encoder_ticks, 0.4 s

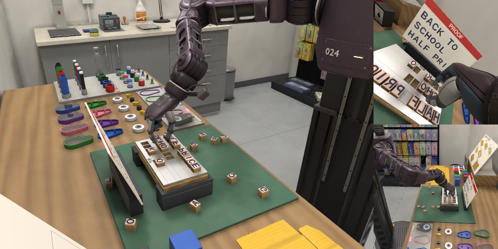R joints 82 64 -108 114 34 -59 86, 490 -264 103, 1 -1 -100, 97 -23 1, 17, tips 12 18 104, 13 57 106, 5 38 52, -8 36 47, -18 35 43. Torso joints 746. Base. Camera 867 297 491, -57 -68 -46, -77 64 0
2976,2776,817,3346,2440,1373,3022,17,12,18,104,13,57,106,5,38,52,-8,36,47,-18,35,43,746,0,0,2048

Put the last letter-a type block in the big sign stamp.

3002,2655,822,3353,2463,1267,3006,16,12,20,104,13,59,106,5,36,60,-8,34,51,-17,33,49,748,0,0,2048
